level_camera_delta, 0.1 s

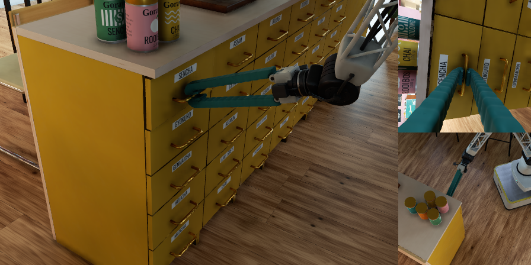R 14 534 1068, -78 37 50, 32 93 -20, 6. Camera 575, 2 53 85, 100 -4 0

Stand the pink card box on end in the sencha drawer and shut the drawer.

R520498487500500500495
